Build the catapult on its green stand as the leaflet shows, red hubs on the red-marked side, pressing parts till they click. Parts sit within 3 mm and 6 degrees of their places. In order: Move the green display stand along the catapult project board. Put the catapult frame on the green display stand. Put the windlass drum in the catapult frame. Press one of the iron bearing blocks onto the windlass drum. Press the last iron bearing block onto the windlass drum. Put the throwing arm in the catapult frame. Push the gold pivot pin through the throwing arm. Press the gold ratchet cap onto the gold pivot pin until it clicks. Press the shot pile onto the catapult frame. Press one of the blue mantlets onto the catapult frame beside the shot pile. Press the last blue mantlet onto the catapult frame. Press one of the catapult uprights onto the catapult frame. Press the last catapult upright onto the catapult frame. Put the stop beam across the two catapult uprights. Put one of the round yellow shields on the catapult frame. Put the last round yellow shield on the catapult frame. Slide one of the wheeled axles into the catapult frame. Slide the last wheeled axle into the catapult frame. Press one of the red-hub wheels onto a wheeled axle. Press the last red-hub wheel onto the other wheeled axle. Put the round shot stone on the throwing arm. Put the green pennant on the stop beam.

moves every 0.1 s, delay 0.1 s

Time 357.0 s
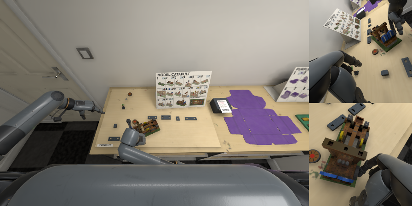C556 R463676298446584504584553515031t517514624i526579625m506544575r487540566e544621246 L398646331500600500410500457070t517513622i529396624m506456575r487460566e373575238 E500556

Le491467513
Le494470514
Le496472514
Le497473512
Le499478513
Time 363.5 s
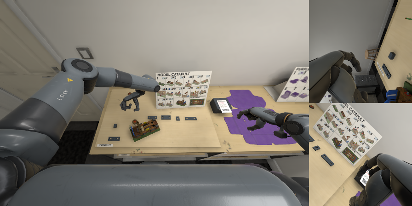C556 R615623308500600500476501597031t517514624i526579625m506544575r487540566e609566197 L456644335496571430599514508029t517485608i527423609m506456575r487459567e437557317 E500556

R499499500499499500500 L499513501e512505499
hold
L499501500
R500500499
hold
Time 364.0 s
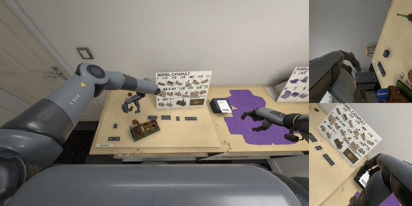C556 R616622307500600500473500596031t517514624i526579625m506544575r487540566e609568197 L456650335498570429599514510029t517485608i527423609m506456575r487459567e443560316 E500556

R500503499 L500502500
R500509500e500509500 L500508500e500508500
R500515501e500517500 L500516500e499515500
R500521501e500521500 L500522500e499521500
R500526500e500522500 L500526501e501525499
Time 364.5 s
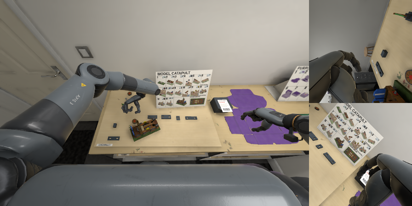C556 R617622307500600500473500596031t517514624i526579625m506544575r487540566e609568197 L456651335498570429599514510029t517485608i527423609m506456575r487459567e443560316 E500556

R500527499e499523500 L500527500e501526499
R500523500e499523500 L500523499e500522500
R500520500e500521500 L500520500e499520500
R500521500e500521500 L500521500e499521500
R499521500e500522500 L500521500e499521500
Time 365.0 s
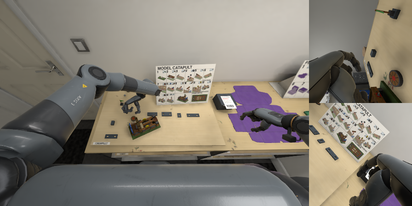C556 R616623307500600500473500596031t517514624i526579625m506544575r487540566e608568197 L456652335497570429599514510029t517485608i527423609m506456575r487459567e443561316 E500556

R500522500e499522500 L500522500e500521500
R500521500e499521500 L500521500e500520500
R500517500e500519500 L500518500e499517501
R500512500e500517499 L500512500e497512502
hold
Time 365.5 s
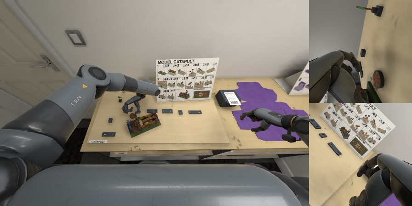C556 R616623307500600500473500596031t517514624i526579625m506544575r487540566e608568197 L456652335498570429599514510029t517485608i527423609m506456575r487459567e443561316 E500556

hold
hold
hold
hold
L498509500501498501500
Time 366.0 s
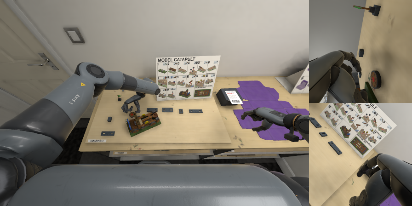C556 R616622307500600500473500596031t517514624i526579625m506544575r487540566e609568197 L456650335498571429599514510029t517485608i527423609m506456575r487459567e443559316 E500556

L497516500502497502500
L498517500
L500514500
L500511499
R500500499 L500508500
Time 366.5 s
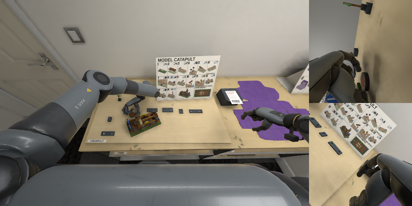C556 R617622307500600500473500596031t517514624i526579625m506544575r487540566e609568197 L455657335498571430598515513029t517485608i527423609m506456575r487459567e445565315 E500556

L500505500
hold
hold
Lt502495500i500505500
hold
L500501499
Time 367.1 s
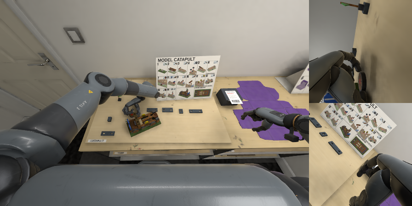C556 R616622307500600500473500596031t517514624i526579625m506544575r487540566e608568197 L455658335498572430598515513026t516482607i527424609m506456575r487459567e446567314 E500556

L500497499i499505500
L500492500t501501501i500501500
L500489500t501500500i500502499m500500499
L500491499t501496499i500504498m500500497r500500497
L499495500t500498499i500502499
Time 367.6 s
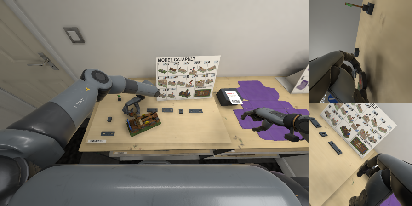C556 R616622306500600500473500596031t517514624i526579625m506544575r487540566e608568197 L456655335498572430598515513023t517481608i526428609m506456575r487459566e444564315 E500556

Lt500496499i500503499m500500497r500500497
Li500503500m500500497r500500497
Lm500500497r500500497
R500498500 L500498500m500500497r500500497
R500493500e500494500 L500493499e502492500
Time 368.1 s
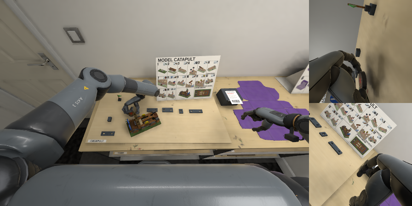C556 R616622306500600500473500596031t517514624i526579625m506544575r487540566e608568197 L455654335498572430598515513021t517480607i526428609m506456570r487459561e444563315 E500556

R499486500e500486500 L500486500t500497500i500504499m500500497r500499498e502485500
R499480500e500481500 L500480500e500480500
R500475499e500479499 L500475499e498476501
R500475500e500478499 L500475500e498476501
R500479500e500479500 L500479500e500479500
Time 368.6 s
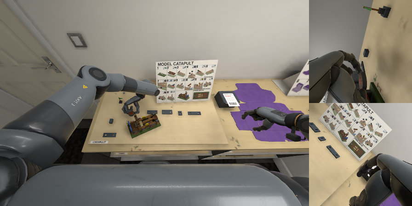C556 R617620307500600500473500596031t517514624i526579625m506544575r487540566e608569197 L455653335498572430598515513021t517480608i526428609m506456566r487458559e443563316 E500556

R500479500e500479500 L500479500e500479500
R500480500e500480500 L500480500e500480500
R500481500e500481500 L500481500e500481500
R500482500e500481500 L499482500e501482500
R500481500e500480500 L499481500e500481500
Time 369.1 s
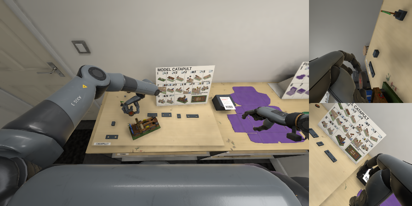C556 R617620307500600500473500596031t517514624i526579625m506544575r487540566e608568197 L455653335498572430598515513021t517480608i526428609m506456566r487458559e443562316 E500556

R499480500e500480500 L500480500e500481500
R499482500e499481500 L500482500e501482499
R500487500e499482500 L500487500e503487498
Re500490500 Le503494499
L500499499
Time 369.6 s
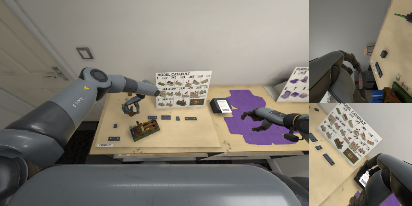C556 R616622307500600500473500596031t517514624i526579625m506544575r487540566e608569197 L455655335498572430598515513021t517480608i526428609m506456566r487458559e444564315 E500556

hold
hold
L500500500
R498499499t500502500i500497500
R491502502499503500500t500508500i499492500e497508500 L504496498496501495500
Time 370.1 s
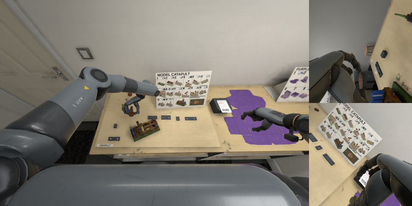C556 R616622307500600500473500596031t517514624i526579625m506544575r487540566e608568197 L455654335498572430598515513021t517480608i526428609m506456566r487458559e444563315 E500556

R481506506497507501500t500505500i499494500e496516504 L509492497492503488500
R470510511495511501500t500506499i499495499e500515509 L512490496490505483500
R461513516494514501500t500501500i500497500 L515489495487506479500
R456514522494515502500t500503500i500496500 L522488492484508473500
R455515525494515503500t500503500 L528489489482510467500t500497499i500503499
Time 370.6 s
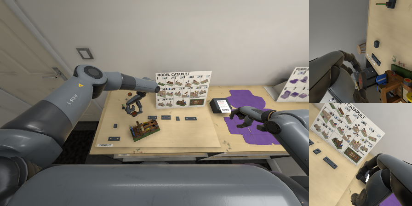C556 R602627312498600492491508599020t517521623i526570625m506544575r487540566e609574201 L462649332511557418599487504021t517480608i526428609m506456566r487458559e441561316 E500556

R455516524494516503500t500504500 L530492489482510464500
R454517521493517503500t500502500i500497499 L530496490484510463500m500499499
R452517515493517504500t500507499i499491498m500500498r500500499 L527496491486509462500t500496499i500504499r500499499e497511498
R450517508494518505500t500499500i500499500m500500501r500500501 L524495493487509462500i500505499m500499499e497510496
R449517502494518506500t501505499i500496499m500500499r500500499 L521493496490508462500t501495498m500500499r500499498e496511497
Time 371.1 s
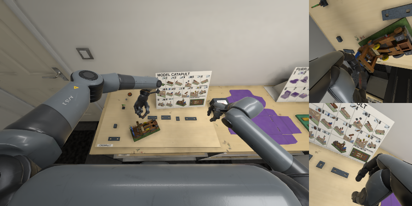C556 R575636322488597481521522595010t517527623i525563624m506544574r487540566e611586222 L479644326519518403568426499021t516479607i526428609m506455565r487458558e438565315 E500556

R450517497494518506500t500499501i501505501m500500501r500500501 L519491498492507462500t501496499m500500498e494511496
R451518493495518506500 L515490501495506462500t501495499i500505498e492510497
R451518490495517506500 L512491503496505462500t501495499i500506498e492510495
R452517486495517507500 L509490505498505462500t501494499i500507498e492510495
R453517483495517507500 L507491506501504463500t501493498e490509495
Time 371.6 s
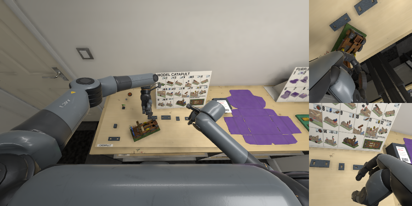C556 R548646318470593478549535580013t517526624i525567625m506544575r487540567e600603233 L487639327510497401502400503021t516479607i526429609m506455563r486457557e435571313 E500556

R454517480496517507500 L503492507503502464500t501492498i500508498e488508495
R455517478497516507500 L499494508505501465500
R455517475497516507500 L496496509507500466500
R456516473497516507500 L494497509509500467500
R456516475497516507500 L490500510512498469500
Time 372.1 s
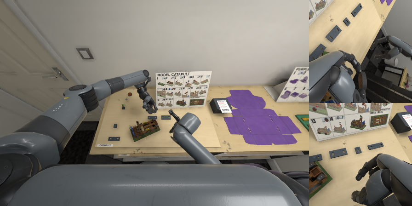C556 R522655306452586484566547559013t517526624i525567625m506544575r487540567e584613228 L488636331505503400439421495020t515479607i526429609m506455563r486457557e429576310 E500556

R455517477498516508500 L488503510513497470500
R453518481499516508500 L485505509515496472500e479509489
R452518484499517508500e468504488 L482507508516495474500e477508488
R451518488499518508500e472504495 L479510506518494476500
R451518492500518508500e476505502 L478513505519493477500
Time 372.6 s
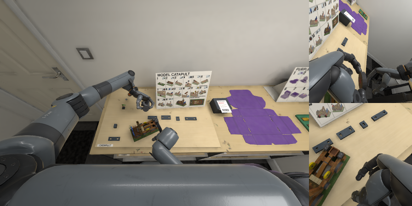C556 R496664296438578499573559534013t517526624i525567625m506544575r487540567e566617218 L480639336519527405409468473020t515479607i526429609m506455563r486457557e418582304 E500556

R453518494501517508500e476504502 L475515503521492480500
R456517494501516508500e472501499 L473518500522492482500
R463515495501513507500e474500498 L470520497523491485500
R471513498501510505500e479500500 L469522494523490488500
R481512502501506503500 L470526489523490491500
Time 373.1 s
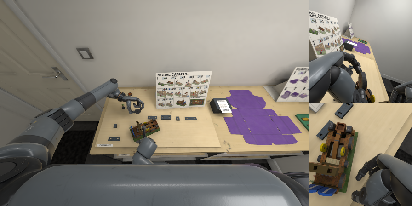C556 R472673293431569519572568514013t517526624i525567625m506544575r487540567e551618218 L466650337545553428411515456020t515479607i526429609m506455563r486457557e403588291 E500556

R489511505500503502500 L474532485521491493500
R496507504 L483539488514494496500
L492544494507497498500t502495499i500506498
L499542498503499500500i500505499
L501536499i500506498
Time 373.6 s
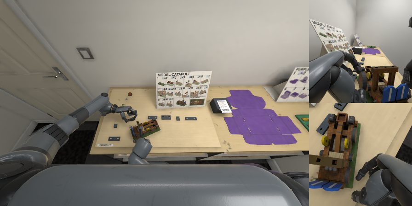C556 R468677295430568523571570511013t517526624i525567625m506544575r487540567e547619220 L456670333557565450419535453020t515479608i526429609m506455563r486457557e399596278 E500556

L502527497t502494498i500507498
L502520494t501493498
L503514493500500500500t501494498
L503509493t501496499i500504499e504501501
R500500500 L502504495t501497499m500500501e499499500
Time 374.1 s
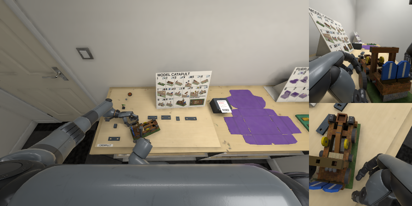C556 R468677295430568523571570511013t517526624i525567625m506544575r487540567e547618220 L458682330557565451419535453020t516479607i526429609m506455563r486457557e411601282 E500556

Lr500501501
Lm500500502
hold
hold
R498500504 L501500496499499500500
R496500509500501501500 L501500491497497500500
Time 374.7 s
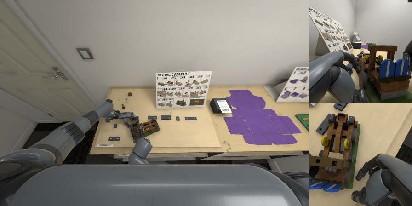C556 R468677295430568523571570511013t517526624i525567625m506544575r487540567e546619220 L458683329557565450419535453021t516479607i526428610m506455565r487458558e410601282 E500556

R496500507 L501500492
R498499502 L500499497499499500500
hold
hold
hold
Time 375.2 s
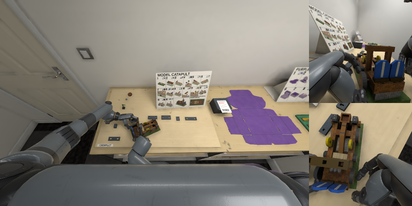C556 R467677297430567523570570510013t517526624i525567625m506544575r487540567e545619222 L458683327558564450420533450021t516479607i526428610m506455565r487458558e407602279 E500556

hold
R499500501 L500499499t501496499i500505498r500500501
R499500503 L500499497t501494499i500507498
R499500503 Lm500500499r500499499
L500500498
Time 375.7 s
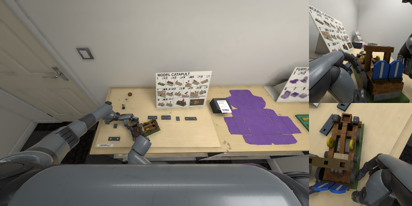C556 R466677298430567523570570510013t517526624i525567625m506544575r487540567e545619222 L458683326558564450420534450021t516479608i526429609m506455565r487458558e406602278 E500556

R500500501 L502500499t501493498m500500498
L502501499
L502501499
L501500499
R500500501 L500500498
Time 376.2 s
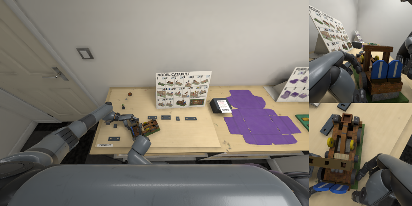C556 R466677299430567523570570510013t517526624i525567625m506544575r487540567e544619222 L459683325558564450420533450020t515479607i526429609m506455563r486457557e406602277 E500556

L500500498
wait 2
Lt502495499i500505498
Lt501498500i500502500
Lt500501500i500499500
Lt500502500i500499500
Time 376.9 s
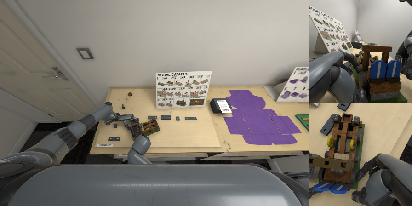C556 R466677299430567523570570510013t517526624i525567625m506544575r487540567e544619222 L459683325558564450420533450021t516479608i526428610m506455563r486457557e405602277 E500556

Lt500502500i500499500
L501500500t500503500i500498500
Lt500504500i500496500
Ri500500501
Lt501501500m500501504r500501504
Li500500499m500500506r500501505
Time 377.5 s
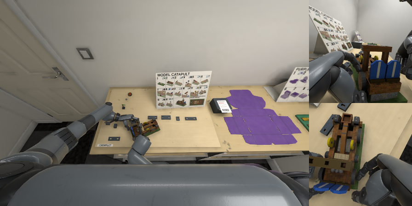C556 R466677299430567523570570510013t517526624i525567625m506544575r487540567e544619223 L459683325558564450420533450028t515484608i527424610m506455563r486457557e405602277 E500556

Lt501500500m500500506r500501505
L498500503t501500500m500500506r500501505
L497500507m500500505r500501504
Ri500501500 L496500509m500500504r500501504
Ri500501499 L496500508500500501500t501497500i500503500m500500503
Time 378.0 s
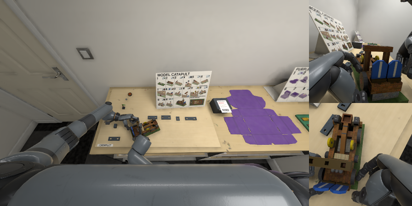C556 R466677299430567523570570510013t517526624i525567626m506544575r487540567e544619223 L458683326558564450420534450028t517484608i527424609m506456572r487459565e407602278 E500556

L496500504498500506500t501495500i500505500
L494501499495500510500
L493501496494500513500t500496500i500505500
L493501496494500514500i500505500
L493501497493500514500
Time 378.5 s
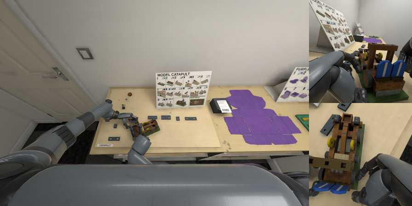C556 R466677299430567523570570510013t517526624i525567625m506544575r487540567e544619223 L455683327550568446417520448020t518479608i526429609m506456575r487460567e403599278 E500556

L493501498493500513500t500498500e489487505
L496501499496500509500t500497500
Lt500501500
Lt500498499i500504499m500500499r500500499
Lt500499500i500501500r500501500
